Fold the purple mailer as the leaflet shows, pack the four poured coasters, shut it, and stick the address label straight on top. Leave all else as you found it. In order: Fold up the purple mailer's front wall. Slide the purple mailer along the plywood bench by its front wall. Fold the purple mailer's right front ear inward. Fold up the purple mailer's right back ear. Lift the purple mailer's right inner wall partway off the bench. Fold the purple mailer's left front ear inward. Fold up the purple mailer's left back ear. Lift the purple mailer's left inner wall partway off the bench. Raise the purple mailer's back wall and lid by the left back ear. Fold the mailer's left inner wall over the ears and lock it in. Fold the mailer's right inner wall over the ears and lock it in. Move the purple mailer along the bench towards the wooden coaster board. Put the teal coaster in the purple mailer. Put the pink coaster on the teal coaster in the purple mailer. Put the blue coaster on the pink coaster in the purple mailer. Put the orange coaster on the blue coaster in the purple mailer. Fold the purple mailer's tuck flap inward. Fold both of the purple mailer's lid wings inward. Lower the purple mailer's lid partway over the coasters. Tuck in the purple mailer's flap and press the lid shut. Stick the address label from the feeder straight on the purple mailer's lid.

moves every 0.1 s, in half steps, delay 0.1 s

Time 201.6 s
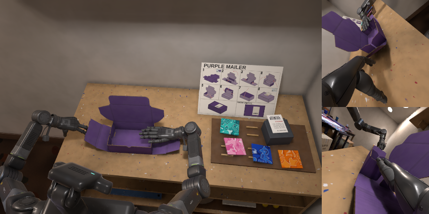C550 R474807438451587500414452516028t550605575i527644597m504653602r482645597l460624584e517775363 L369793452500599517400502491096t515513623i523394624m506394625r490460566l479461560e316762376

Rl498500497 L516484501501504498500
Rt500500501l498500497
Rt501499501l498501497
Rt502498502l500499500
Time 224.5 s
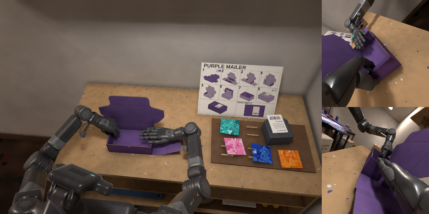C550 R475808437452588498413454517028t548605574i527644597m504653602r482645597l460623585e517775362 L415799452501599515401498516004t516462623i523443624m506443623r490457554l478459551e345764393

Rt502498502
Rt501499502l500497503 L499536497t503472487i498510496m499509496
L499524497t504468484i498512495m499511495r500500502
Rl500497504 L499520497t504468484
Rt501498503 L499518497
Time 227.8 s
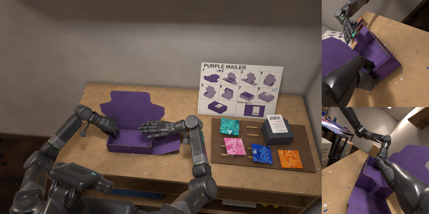C550 R476791435454589496413455520029t556604574i527644597m504653602r482645597l460623585e524772361 L415799452500599514401498516003t516462623i524443624m505444623r490457554l478458551e345764393

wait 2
L499510497t503472487i497510496m500509496
L499504497t503475489i498508496m500507497
L501502498t502478491i498508497
Lt502480492i499507497m500506497
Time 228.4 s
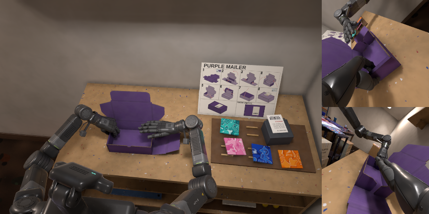C550 R476791436454589496413455520029t556604574i527644597m504653602r482645597l460623585e523772361 L415799451500599513401497516004t516461623i523442624m505443623r490457554l478458551e345764393

Lt502482492
Lt501483493m500505498
R499498497 Li499507498
Lt501484494
Li499506498
hold
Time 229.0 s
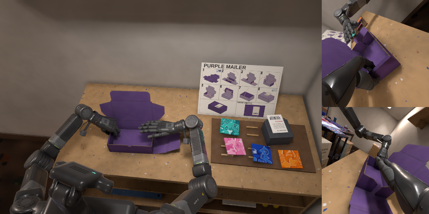C550 R476791436454589496413455520029t556604574i527644597m504653602r482645597l460623585e524772361 L415799452499599513401497516005t516462624i523441625m505442623r490457555l478459551e345764393

Lt501485494
Lt500492497i500503499m500503499
L499506497t500499500i501500500m500501500
Lt500501500i500499500m500499500
Lt500501500i500498500m500498500
Lt500502500i499498500m500497500
Li500498500
hold
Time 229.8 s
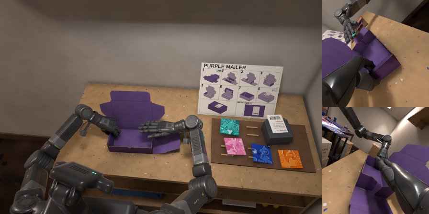C550 R476791436454589496413455520029t556604574i527644597m504653602r482645597l460623585e524772361 L415799452500599513401498516011t515465624i523438625m505439624r490457555l478459551e345764393

hold
hold
L497506498i500499500m501497501r500502505l501502504
L495508497t500496500r500503511l501502509
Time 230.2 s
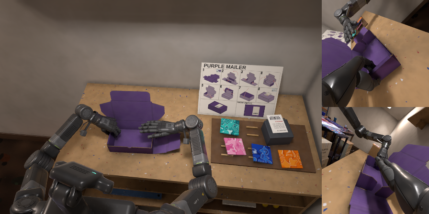C550 R476791436454589496413455520029t556604574i527644597m504653602r482645597l460623585e524772361 L415799452500599513401498516013t515465624i523437625m505438624r490457555l478459551e345764393

hold
Li501500500
Lt500498499i500503500m500501500l500500501
L499514497t501491496i499507498m500505498r500499502l500500498
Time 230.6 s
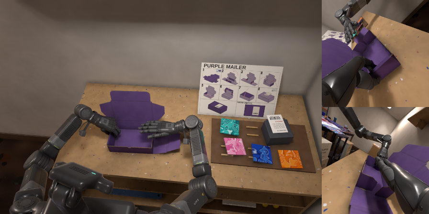C550 R476791436454589496413455520029t556604574i527644597m504653602r482645597l460623585e524772361 L414798452500599514401498516013t515463624i524434625m506435625r490460561l478461560e345764393

Lt501484494i498511497m499509497r500499499l501500497
Lt501484494r500499498
Lt501483493r500499498l501499497
Lm500505498r500499498
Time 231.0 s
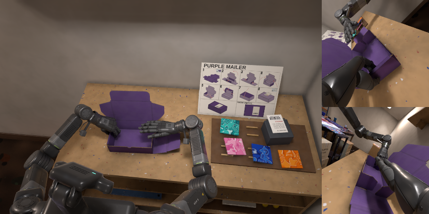C550 R476791436454589496413455520029t556604574i527644597m504653602r482645597l460623585e523772361 L415798452500599513401498516008t516462623i523438625m506439624r490458559l479460556e345764393

Lr500499498l500500498
Lr500499498l500500498
hold
Ll500499498
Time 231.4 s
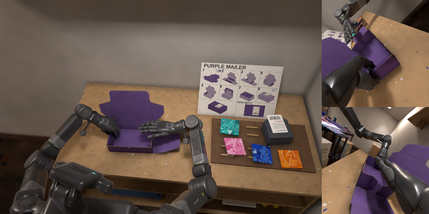C550 R476791436454589496413455520029t556604574i527644597m504653602r482645597l460623585e523772361 L414799452499599513401497516006t515461623i523439625m506440623r490456557l478460554e345764393

Lt502481492i499507497m500505498l500499498
L499506497t503475488i499511496m500508497
L499504497t503474488l500499498
hold
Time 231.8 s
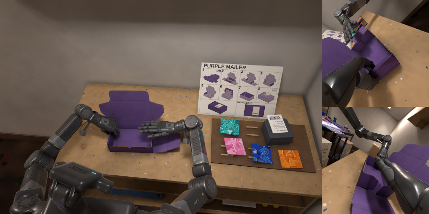C550 R476791436454589496413455520029t556604574i527644597m504653602r482645597l460623585e524772361 L414799452499599513401497516004t515460623i523440624m506441623r490456556l478459552e345764393

Li499511496
Lm499508497
L500504496i498511496
hold
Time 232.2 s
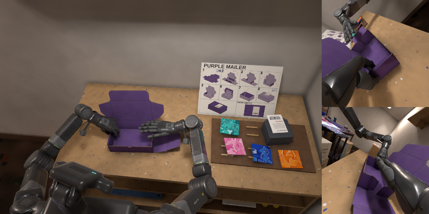C550 R476791436454589496413455520029t556604574i527644597m504653602r482645597l460623585e524772361 L414799452499599513401497516004t515459623i524440624m506441623r490456556l478458551e345764393

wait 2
L499508497t503476489i499510496m500507497
L499512497t502479491i499509497m500506498
L500516496t502481491i499508497m500505498
L500518496t502482492m500504498
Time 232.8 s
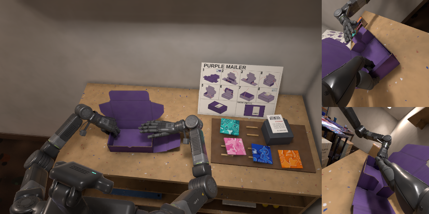C550 R476791436454589496413455520029t556604574i527644597m504653602r482645597l460623585e524772361 L414799452499599513401497516004t515459623i523440624m506441624r490456556l478458551e345764393

L499522497t502483493i499507498
L498526496i499506498m500503499
L498530496t502483493m500504498
L498532496
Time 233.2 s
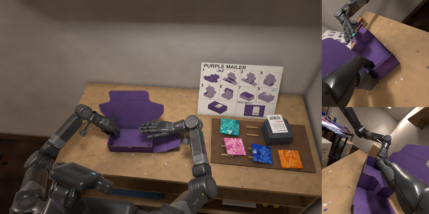C550 R476791435454589496413455520029t556604574i527644597m504653602r482645597l460623585e523772361 L415799452500599514401498516004t516460623i523440624m506441623r490456555l478458550e345764393

hold
L499532494
Lt501484494i499505499
hold
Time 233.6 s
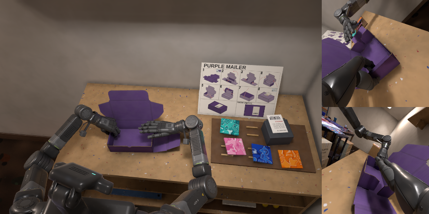C550 R476791435454589496413455520029t556604574i527644597m504653602r482645597l460623585e523772361 L415799452500599514401498516004t516461623i523441624m506442623r490456555l478458550e345764393

hold
hold
hold
L498522496
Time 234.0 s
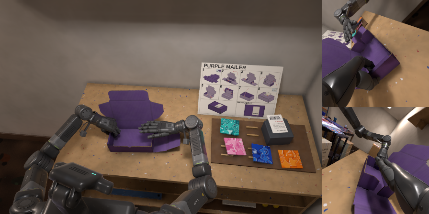C550 R476791435454589496413455520029t556604574i527644597m504653602r482645597l460623585e523772361 L415799452500599514401498516005t516461623i522441624m506442622r490456555l478458550e345764393

L498514496494500498500t503473487i499510496m499508497l501500501
L496506495494500487500t505463479i498516493m499513494
L493498496494500477500t505463478m499513493
L495498497494500480500t505462478i498517493m499514493
